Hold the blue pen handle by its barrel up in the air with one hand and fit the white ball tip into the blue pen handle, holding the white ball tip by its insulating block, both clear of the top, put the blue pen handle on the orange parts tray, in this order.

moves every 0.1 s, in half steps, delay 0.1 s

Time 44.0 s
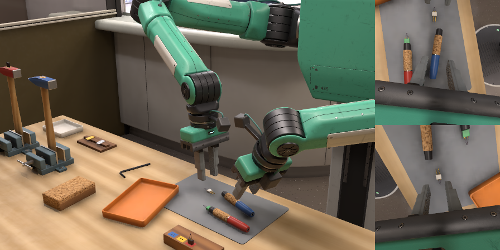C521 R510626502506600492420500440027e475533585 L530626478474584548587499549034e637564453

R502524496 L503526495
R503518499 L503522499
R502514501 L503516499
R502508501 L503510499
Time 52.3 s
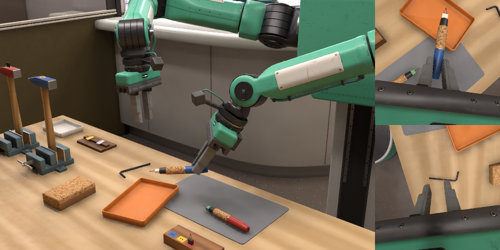C521 R469599532507599493434499425024e473534627 L501616490447584498494499600016e617535466

R493498508 L426528523497444501500e406534588
R501496503 L428532522499446502500e418574578
L442534518499454502500e438586566
L459530512499466502500e452572558
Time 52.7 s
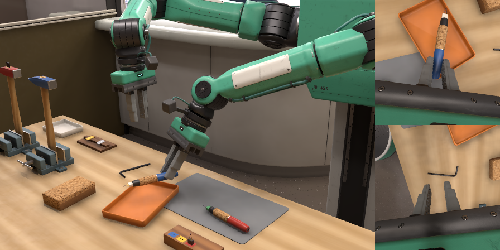C521 R467599533507600493434499425024e473535629 L484623495452585476455499589016e598542484

L478520506499480502500e470552538
L494510503e486534517
L502504501500498500500e496522507
hold
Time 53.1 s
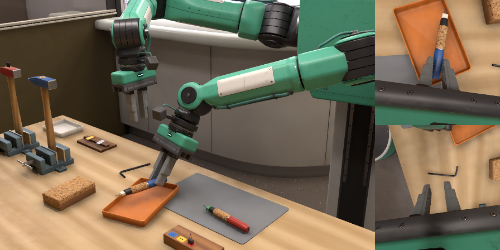C521 R467599533507600493434499425024e473534629 L480627496455584470444500583016e591552491

hold
hold
L503502499
L502508496
L500514496
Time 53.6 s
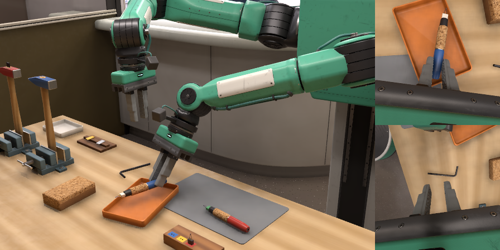C521 R467599533507600493434499425024e473535629 L480628496455584470444500583016e591554492

L500518496e496528507
L502516496e498534504
L503512499
L502508501
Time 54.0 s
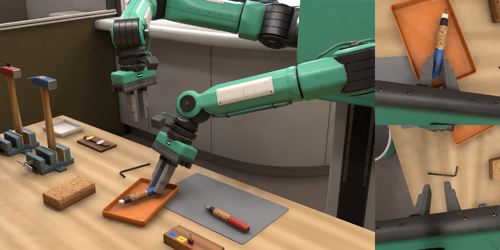C521 R467599533507600493434499425024e473535629 L479632495456584470444500583016e591558492

L502502501
hold
hold
L504500500500500500516
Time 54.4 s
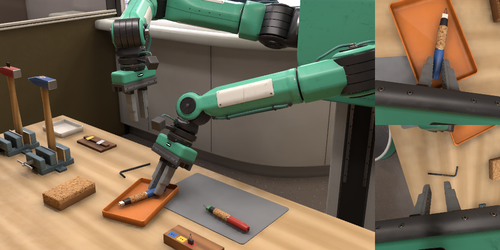C521 R467599533507600493434499425024e473535629 L479633495455584470444500583016e591559492

hold
hold
hold
L504494502
L505486503
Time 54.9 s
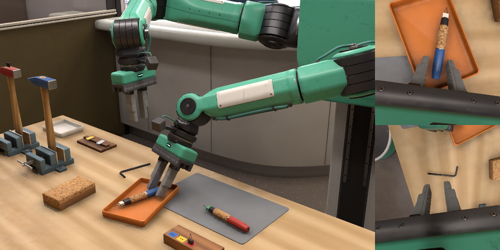C521 R467599533507600493434499425024e473535629 L479633495455584470444500583032e591559492

L509472505
L514448508
L519430511
L523418513
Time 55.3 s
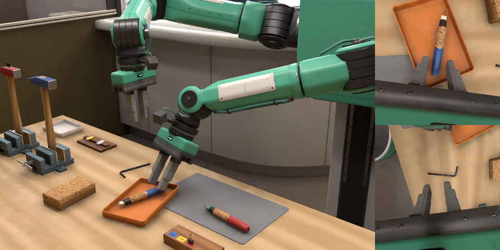C521 R467599533507600493434499425024e473535629 L480627496455584470444500583032e592555490

L522418514
L518436510
L512460507
L507480504
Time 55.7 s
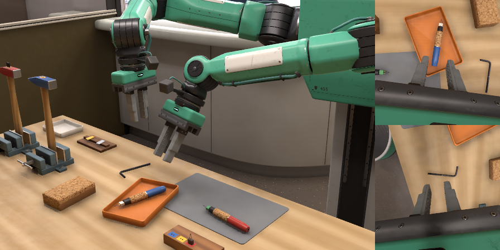C521 R468599533507600493434499425024e473535629 L484611498455584470444500583032e595544486

hold
hold
hold
hold
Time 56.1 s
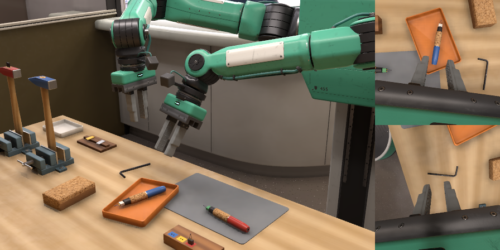C521 R467599533507600493434499425024e473535629 L485609499455584470444500583032e596543486

hold
hold
hold
hold
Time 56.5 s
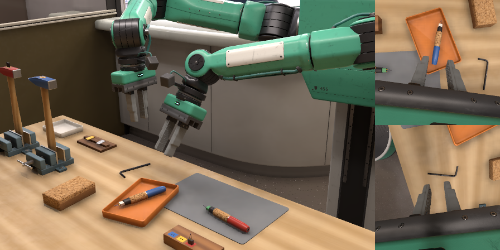C521 R467599533507600493434499425024e473535629 L485609499455584470444500583032e596543486

hold
hold
hold
hold
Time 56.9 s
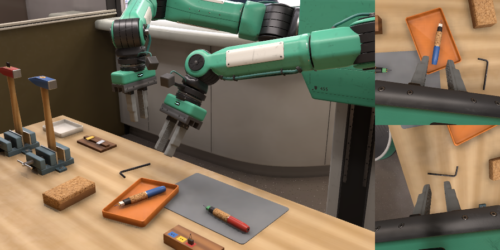C521 R467599533507600493434499425024e473535629 L485609499455584470444500583032e596543486

done
